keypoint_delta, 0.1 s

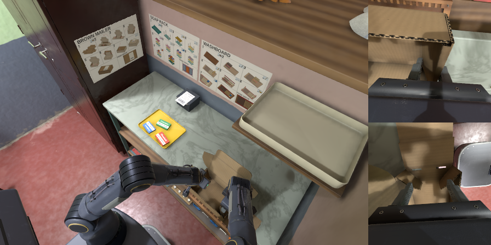R 209 972 266, 1 100 1, -69 1 -72, 76. L 99 1017 403, 30 90 31, -73 0 69, 31. Base. Camera 1845, 0 80 60, 100 0 0

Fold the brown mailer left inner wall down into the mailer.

R499508498503499502498499495 L498507502507499493491499508 B500500500
